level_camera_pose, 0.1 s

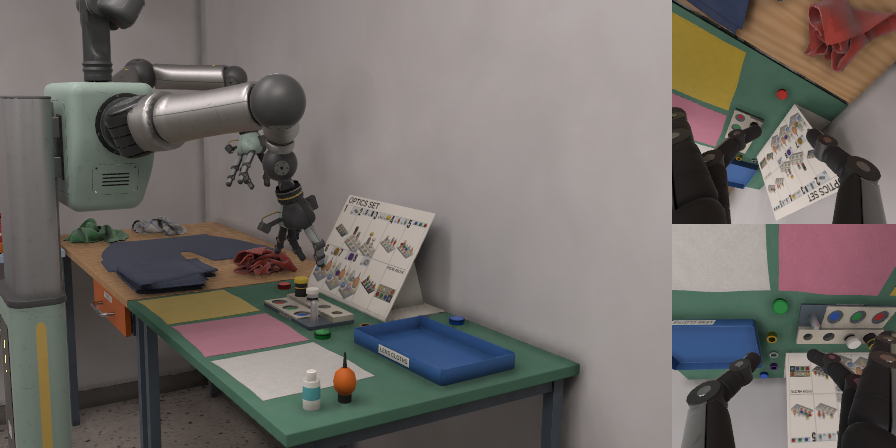R -58 370 1723, 27 94 22, -60 -2 80, 54, tips 0 -37 145, 23 100 131, 0 35 147, -23 100 131. L -226 260 2257, 19 97 -12, 57 -1 82, 51, tips 0 35 145, 23 -102 129, 0 -34 147, -23 -102 129. Base. Camera 566, 0 17 99, 100 0 0
R486592681527594522440498580054t500500500i500500500m500500500r500500500 L443565814519597488557499582051t500500500i500500500m500500500r500500500 B500500500

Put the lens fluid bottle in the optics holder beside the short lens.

R487594670526595519443499582054i500503497r500503497 L443565814519597488557499582052t500501500
